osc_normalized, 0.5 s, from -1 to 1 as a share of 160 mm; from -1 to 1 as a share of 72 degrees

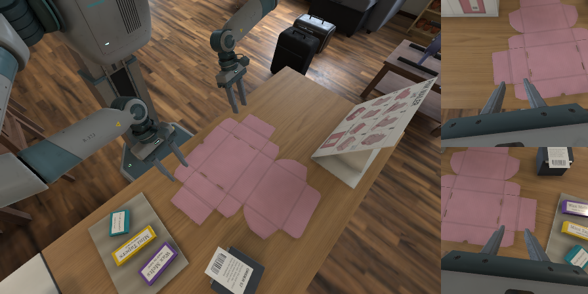R 498 -187 107, 41 5 -91, 0 -100 -6, 55. L 497 186 108, 41 -5 -91, 0 -100 6, 50. Base. Camera 785 -344 740, -31 43 -85, 79 61 2

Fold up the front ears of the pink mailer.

[-0.063, 0.051, -0.385, 0.009, -0.113, -0.002, 0.21, -0.067, -0.054, -0.385, -0.011, -0.110, 0.007, 0.21, 0.000, 0.000, 0.000]
